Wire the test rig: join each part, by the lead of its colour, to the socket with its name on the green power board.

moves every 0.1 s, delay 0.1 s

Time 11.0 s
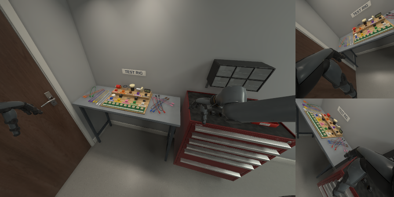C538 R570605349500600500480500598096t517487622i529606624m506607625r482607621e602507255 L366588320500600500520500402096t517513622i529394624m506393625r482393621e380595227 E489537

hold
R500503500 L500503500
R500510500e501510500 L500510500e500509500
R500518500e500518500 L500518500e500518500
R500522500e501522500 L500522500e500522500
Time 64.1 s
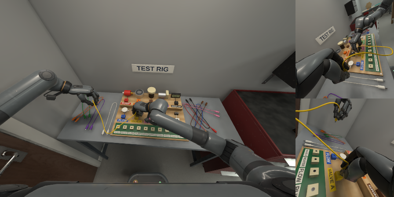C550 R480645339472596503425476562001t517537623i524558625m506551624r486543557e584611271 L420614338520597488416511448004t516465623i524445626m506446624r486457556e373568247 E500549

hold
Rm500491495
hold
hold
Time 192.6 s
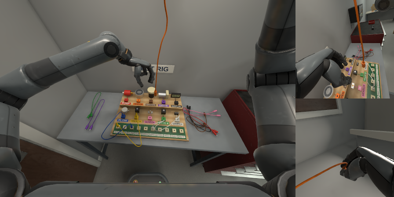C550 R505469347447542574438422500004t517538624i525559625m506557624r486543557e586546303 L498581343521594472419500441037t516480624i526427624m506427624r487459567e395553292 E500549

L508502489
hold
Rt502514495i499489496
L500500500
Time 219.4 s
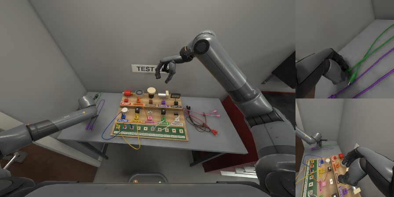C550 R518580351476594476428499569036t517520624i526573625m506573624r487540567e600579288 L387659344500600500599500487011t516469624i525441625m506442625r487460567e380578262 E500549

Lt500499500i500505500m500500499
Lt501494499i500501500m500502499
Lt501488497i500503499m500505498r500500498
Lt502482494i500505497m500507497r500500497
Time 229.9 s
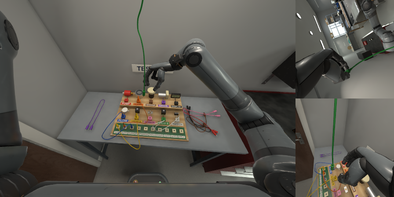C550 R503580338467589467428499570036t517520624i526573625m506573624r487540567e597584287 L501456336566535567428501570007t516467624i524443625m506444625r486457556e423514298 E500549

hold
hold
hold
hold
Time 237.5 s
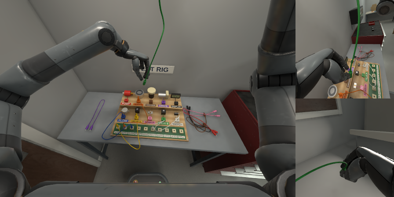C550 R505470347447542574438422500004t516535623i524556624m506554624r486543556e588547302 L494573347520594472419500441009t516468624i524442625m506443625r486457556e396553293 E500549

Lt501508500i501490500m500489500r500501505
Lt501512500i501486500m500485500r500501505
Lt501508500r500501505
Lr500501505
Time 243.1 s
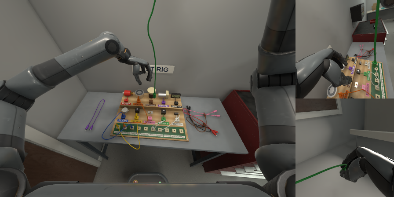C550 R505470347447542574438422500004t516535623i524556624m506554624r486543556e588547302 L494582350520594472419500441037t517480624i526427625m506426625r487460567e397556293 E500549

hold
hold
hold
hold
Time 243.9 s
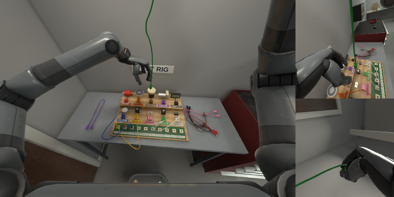C550 R505470347447542574438422500004t516535623i524556624m506554624r486543556e588547302 L494582350520594472419500441037t517480624i526427625m506426625r487460567e397556293 E500549

hold
hold
hold
hold
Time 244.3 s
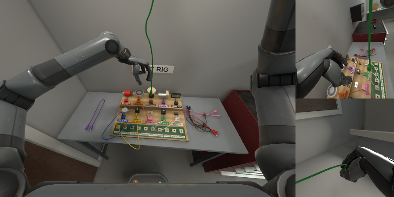C550 R505470347447542574438422500004t516535623i524556624m506554624r486543556e588547302 L494582350520594472419500441037t517480624i526427625m506426625r487460567e397556293 E500549

hold
hold
hold
hold
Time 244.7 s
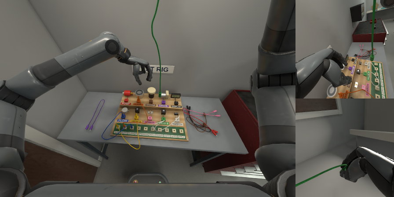C550 R505470347447542574438422500004t516535623i524556624m506554624r486543556e588547302 L494582350520594472419500441037t517480624i526427625m506426625r487460567e397556293 E500549

hold
hold
hold
L505502489501500501500
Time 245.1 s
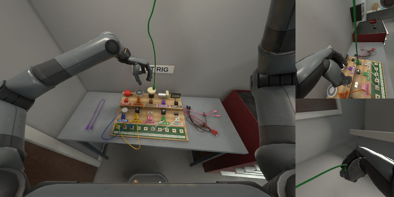C550 R505470347447542574438422500004t516535623i524556624m506554624r486543556e588547302 L494582350520594472419500441037t517480624i526427625m506426625r487460567e397556293 E500549

L511504477
L513504473
L512504474501501500500
L507502484
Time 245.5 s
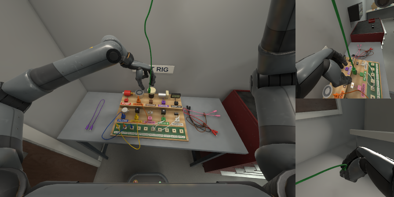C550 R505470347447542574438422500004t516535623i524556624m506554624r486543556e588547302 L498583343519594473420500441037t517480624i526427625m506426625r487460567e396556292 E500549

hold
hold
hold
hold
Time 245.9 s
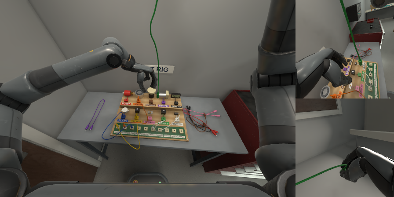C550 R505470347447542574438422500004t516535623i524556624m506554624r486543556e588547302 L500584339519595474419500441037t517480624i526427625m506426625r487460567e395556291 E500549

L501500499
hold
hold
hold
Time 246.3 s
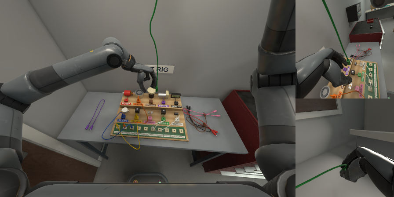C550 R505470347447542574438422500004t516535623i524556624m506554624r486543556e588547302 L500584339519595474419500441037t517480624i526427625m506426625r487460567e395557291 E500549

hold
hold
hold
hold
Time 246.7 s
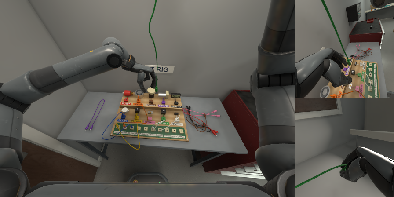C550 R505470347447542574438422500004t516535623i524556624m506554624r486543556e588547302 L500584339519595474419500441037t517480624i526427625m506426625r487460567e395557291 E500549

L494500508
L489500514
L491500511
hold
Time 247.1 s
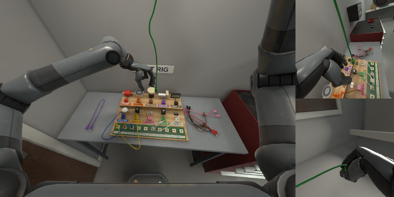C550 R505470347447542574438422500004t516535623i524556624m506554624r486543556e588547302 L497584342519595474419500441037t517480624i526427625m506426625r487460567e395557291 E500549

L500500500
hold
hold
hold
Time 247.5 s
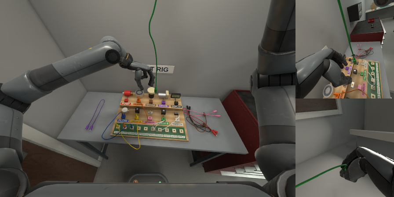C550 R505470347447542574438422500004t516535623i524556624m506554624r486543556e588547302 L497584343519595474419500441037t517480624i526427625m506426625r487460567e395557291 E500549

hold
Rm500497499
hold
hold
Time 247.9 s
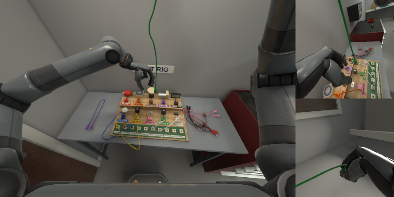C550 R505470347447542574438422500004t516535623i524557624m506554624r486543556e588547302 L497584343519595474419500441037t517480624i526427625m506426625r487460567e395557291 E500549

hold
L508500501
L516500501500499501500e510498509
L520500502e514496512
L519500502
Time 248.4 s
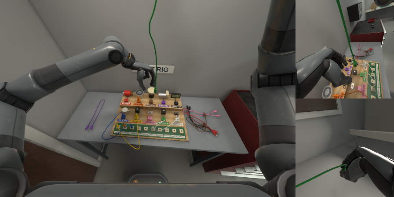C550 R505470347447542574438422500004t516535623i524557624m506554625r486543556e588547302 L500584343519595474419499441037t517480624i526427625m506426625r487460567e398557293 E500549

L512500501501500500500
L503500500
hold
hold
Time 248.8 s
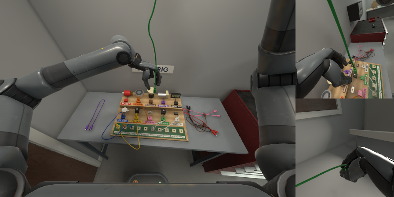C550 R505470347447542574438422500004t516535623i524557624m506554625r486543556e588547302 L505584344518595474419499441037t517480624i526427625m506426625r487460567e401556296 E500549

hold
hold
hold
hold
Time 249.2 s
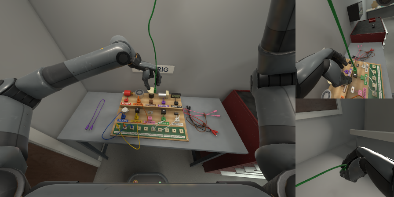C550 R505469347447542574438422500004t516535623i524556624m506554625r486543556e588547302 L505584344518595474420499441037t517480624i526427625m506426625r487460567e401556296 E500549

hold
L497500496502500499500
L495500494504499497500
L496500495
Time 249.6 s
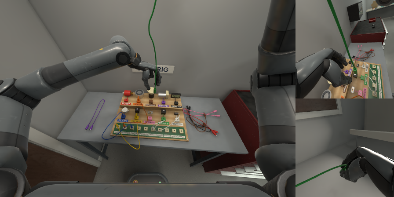C550 R505470347447542574438422500004t516535623i524556624m506554625r486543556e588547302 L505584343518595475420500441037t517480624i526427625m506426625r487460567e400556295 E500549

hold
hold
hold
L501500500
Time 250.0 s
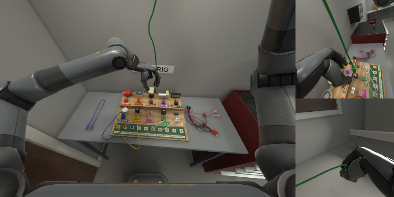C550 R505469347447542574438422500004t516535623i524556624m506554625r486543556e588547302 L504584342521595478420504440037t517480624i526427625m506426625r487460567e398557294 E500549

hold
hold
L500499499
hold
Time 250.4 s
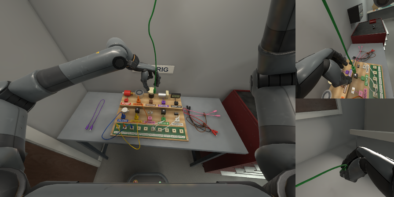C550 R505469347447542574438422500004t516535623i524556624m506554625r486543556e588547302 L504584342521595478420504440037t517480624i526427625m506426625r487460567e398557294 E500549

hold
hold
L499501498502500499500
L498502497504499499500
L498501497
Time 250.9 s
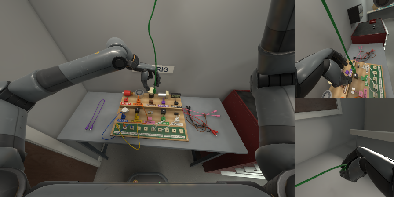C550 R505470347447542574438422500004t516535623i524556624m506554625r486543556e588547302 L504584342521595479420505440037t517480624i526427625m506426625r487460567e397557293 E500549

hold
hold
hold
hold
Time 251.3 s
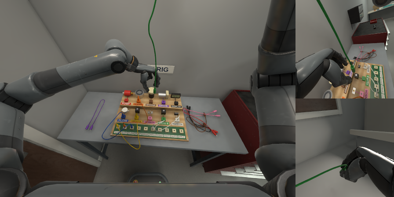C550 R505469347447542574438422500004t516535623i524556624m506554625r486543556e588547302 L504585341522596482421506439037t517480624i526427625m506426625r487460567e396557292 E500549

L505500493501500499500t500495500i500503500m500504500
L509499486502500498500t500493500i499506500m500506500
L509499486m500506500
L507500491t500494500i499506500m500506500
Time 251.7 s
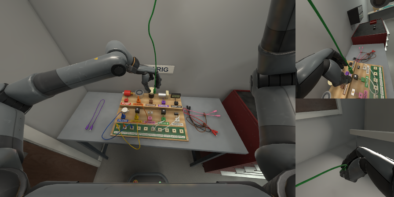C550 R505470347447542574438422500004t516535623i524556624m506554625r486543556e588547302 L506585338523596483421508440030t517476624i526429625m506430625r487460567e396557292 E500549

L504500496t500495500i499506500m500506500
L501500499t500494499i499506499m500506499
Lt500494499i499506499m500507499
Lt500495500i499505500m500506500
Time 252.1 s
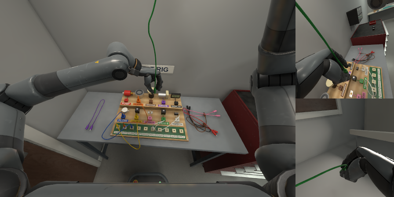C550 R505470347447542574438422500004t516535623i524556624m506554625r486543556e588547302 L507585336523596483421509439016t517469624i525437625m506437625r487460567e396558292 E500549

Lm500505500
Lt500496500i500504500m500505500
Lt500501500i499506500m500506500
Lt500495498i500502499m500502499
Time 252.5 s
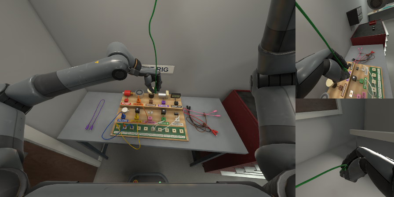C550 R505469347447542574438422500004t516535623i524556624m506554625r486543556e588547302 L507585336523596483421509440007t517466624i525441625m506443625r487460567e396558292 E500549

Lt501489496i500504498m500503497r500500498
Lt502481494i500505497m500504496r500500497
Li499507497m500506496
Lm500507497r500500497
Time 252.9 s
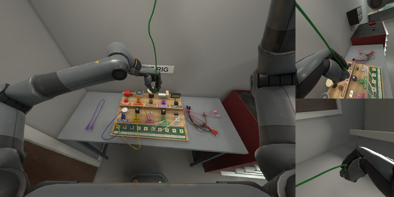C550 R505470347447542574438422500004t516535623i524556624m506554625r486543556e588547302 L507585336523596483421509439005t517464623i524442624m506444624r487460565e396558292 E500549

Rt502512496m500496498 Lt502484495i499509497m500509496r500500497
R504504499499500500500t503515495i499491497m500494497 L501501500t502479492i499512496m500511495r500500497
R509509498498499499500t503516495 L502503501m500512494r500500497
R517518496497498498500 L502504501t503479491i499513495r500500497
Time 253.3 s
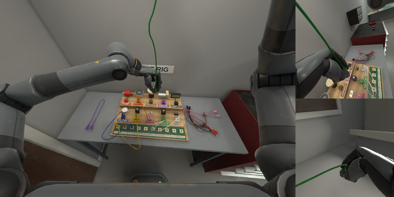C550 R505470347447542574438422500004t516535623i524557624m506554625r486543556e589547302 L507585336523596483421509439004t517463623i524442625m506443625r487460562e396558292 E500549

R524525494497497497500 L502504501
R530533492495496496500t502516494i499489496 L503505501500501500500r500499498
R534538490493495495500t503518493i499488495m500493496 L504505501
R535540490492496495500t503520492i499487495m500492495 L504507502
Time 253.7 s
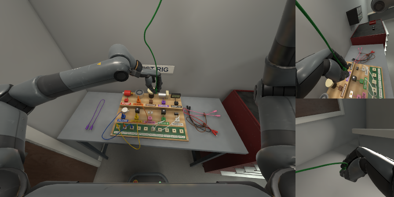C550 R515481344446548569435424501003t516536623i524557625m506554624r486543556e596555298 L508587337523596483420509440003t517462623i524442625m506443625r487459559e397559293 E500549

R535540490492496495500t503521492i499486495m500491495 L505509502501501499500r500499499
R534540490491496495500 L505510502
R534541490489497494500m500492496 L505509503
R533541490489498494500 L506510503501501500500
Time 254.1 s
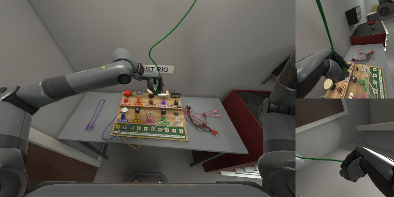C550 R531499339446559559429429506002t516536623i524557625m506553624r486543556e604568288 L510590338524596483420510441003t517462623i524442625m506443625r487458557e398561293 E500549

R533541490489499495500 L507512502
R532542490488499495500 L508514501501501500500
R531543491487500494500 L508515501501501500500
R530544492486501494500 L508515501501501500500
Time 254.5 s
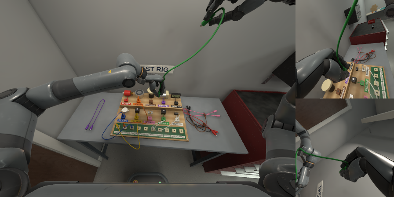C550 R543516335449570549425436514002t516536623i524557625m506553624r486543556e608579278 L513595339524596484419510442003t517462623i524442625m506443625r487458557e401564295 E500549

R529545492486501494500 L508514502501501500500
R527545493486501494500 L508514500501502500500
R526546494486502494500 L508514499
R524547495486504494500 L509515498501501500500e507505503
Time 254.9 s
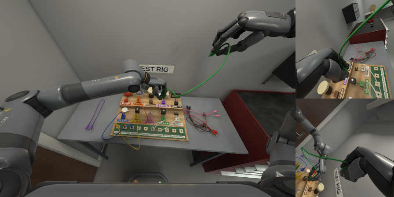C550 R558538331457584532420448529002t516536623i524557625m506553624r486543556e611587268 L517602339523596485418511444003t517462623i524442625m506443625r487458557e404568296 E500549

R523548496487504494500 L508515498
R521549496488504494500 L508513498502501500500
R519550497488505494500 L507513498
R517551498488505494500 L507512498501500501500
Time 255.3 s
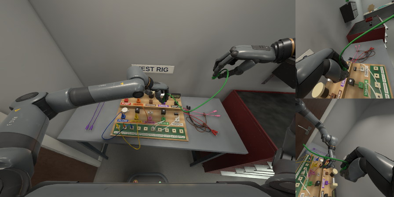C550 R568557329464591519418459541002t516536623i524557625m506553624r486543556e612594256 L520608339523596486417512445003t517462623i524442625m506443625r487458557e406571297 E500549

R517552499489505495500e497512479 L506510497
R516552499490505495500e495513480 L505509497501501501500
R515552499491504496500e496510480 L505509497
R514553499492504496500e496509479 L505508497
